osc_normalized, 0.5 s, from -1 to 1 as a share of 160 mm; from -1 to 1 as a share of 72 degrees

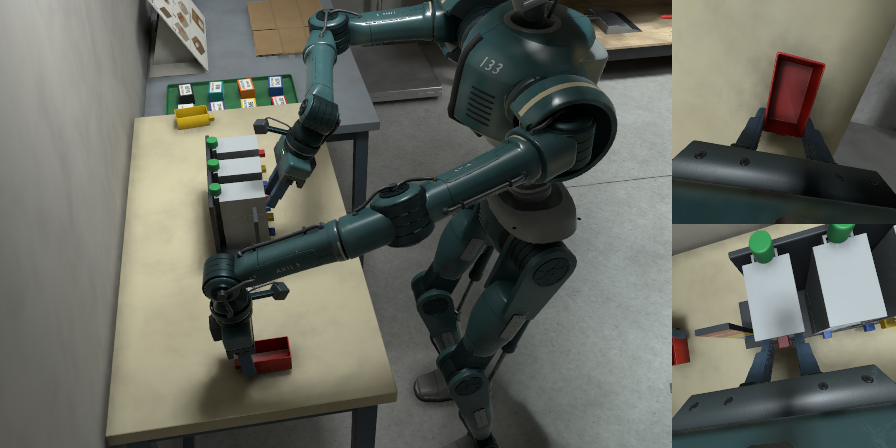R 527 12 1021, 49 0 -87, 0 -100 0, 30. L 608 315 903, -11 2 -99, 0 100 2, 48. Base. Camera 584 1057 1875, -13 -73 -67, -98 18 0

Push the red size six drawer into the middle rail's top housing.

[-0.032, -0.001, 0.013, 0.000, 0.000, 0.000, 0.44, -0.004, -0.006, 0.071, 0.000, -0.001, -0.007, 0.31, 0.000, 0.000, 0.000]
